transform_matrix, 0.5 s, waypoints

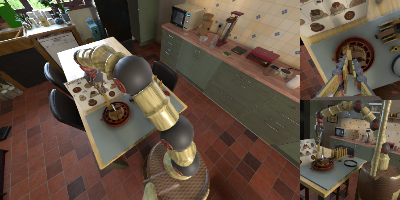R 624 341 309, 1 0 -100, -4 -100 0, 9. Base. Camera 48 173 911, 53 -19 -82, -33 -94 1
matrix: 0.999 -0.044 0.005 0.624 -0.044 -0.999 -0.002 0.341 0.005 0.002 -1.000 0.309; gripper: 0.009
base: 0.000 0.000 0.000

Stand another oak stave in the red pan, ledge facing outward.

matrix: 0.907 -0.422 -0.004 0.599 -0.422 -0.907 -0.003 0.387 -0.002 0.004 -1.000 0.247; gripper: 0.000
